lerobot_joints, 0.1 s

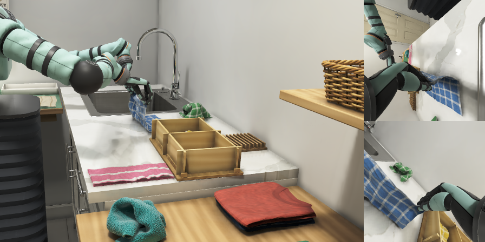R joints 58 39 -66 108 41 -95 110, 527 -79 118, 31 0 -95, 95 0 31, 0, tips 12 37 105, 19 44 106, 3 43 106. L joints 45 35 -28 84 112 -93 -68, 527 123 117, 46 -20 -86, 48 87 6, 0, tips 13 -36 105, 18 -44 106, 4 -40 106. Torso joints 361. Base. Camera 167 -1450 443, 33 90 -27, 94 -34 3
{"right_j1.pos": 57.9, "right_j2.pos": 38.9, "right_j3.pos": -65.5, "right_j4.pos": 108.1, "right_j5.pos": 41.2, "right_j6.pos": -95.4, "right_j7.pos": 109.7, "right_grip.pos": 0, "right_thumb_x.pos": 12.2, "right_thumb_y.pos": 37.3, "right_thumb_z.pos": 105.2, "right_index_x.pos": 19.1, "right_index_y.pos": 43.9, "right_index_z.pos": 105.9, "right_middle_x.pos": 3.0, "right_middle_y.pos": 42.5, "right_middle_z.pos": 105.5, "left_j1.pos": 45.5, "left_j2.pos": 35.4, "left_j3.pos": -28.0, "left_j4.pos": 83.9, "left_j5.pos": 112.0, "left_j6.pos": -92.8, "left_j7.pos": -67.8, "left_grip.pos": 0, "left_thumb_x.pos": 12.5, "left_thumb_y.pos": -36.3, "left_thumb_z.pos": 105.4, "left_index_x.pos": 18.1, "left_index_y.pos": -44.4, "left_index_z.pos": 106.2, "left_middle_x.pos": 3.7, "left_middle_y.pos": -39.8, "left_middle_z.pos": 106.3, "t1.pos": 360.8, "forward.pos": 0.0, "left.pos": 0.0, "turn_left.pos": 0.0}

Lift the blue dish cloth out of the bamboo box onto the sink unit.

{"right_j1.pos": 54.6, "right_j2.pos": 39.0, "right_j3.pos": -68.4, "right_j4.pos": 111.6, "right_j5.pos": 35.5, "right_j6.pos": -97.2, "right_j7.pos": 114.2, "right_grip.pos": 0, "right_thumb_x.pos": 13.8, "right_thumb_y.pos": 50.5, "right_thumb_z.pos": 100.9, "right_index_x.pos": 17.1, "right_index_y.pos": 35.4, "right_index_z.pos": 102.9, "right_middle_x.pos": 3.7, "right_middle_y.pos": 38.8, "right_middle_z.pos": 103.3, "left_j1.pos": 41.0, "left_j2.pos": 36.0, "left_j3.pos": -28.2, "left_j4.pos": 88.8, "left_j5.pos": 109.8, "left_j6.pos": -91.0, "left_j7.pos": -67.5, "left_grip.pos": 0, "left_thumb_x.pos": 14.2, "left_thumb_y.pos": -51.2, "left_thumb_z.pos": 100.3, "left_index_x.pos": 17.0, "left_index_y.pos": -35.5, "left_index_z.pos": 102.9, "left_middle_x.pos": 3.6, "left_middle_y.pos": -35.2, "left_middle_z.pos": 103.7, "t1.pos": 360.6, "forward.pos": 0.1, "left.pos": 0.0, "turn_left.pos": 0.0}
